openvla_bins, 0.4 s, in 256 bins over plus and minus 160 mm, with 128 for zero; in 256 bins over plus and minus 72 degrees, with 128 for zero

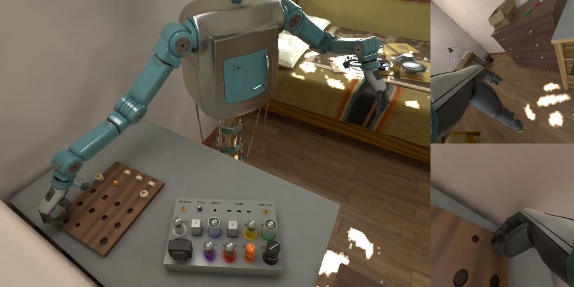R -532 260 863, 3 72 69, -71 50 -49, 16, tips 15 31 124, 24 63 125, 6 63 125. L 631 -168 1024, 3 72 70, -47 -61 64, 96, tips 15 12 123, 21 -106 124, 4 -106 125. Base. Camera 816, -3 -72 -70

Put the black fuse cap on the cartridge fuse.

168 109 98 127 108 109 5 128 126 129 129 129 129 128 129 129 128 128 128 128 128 128 255 128 128 128 128 128 128 128 128 128 128 128 128
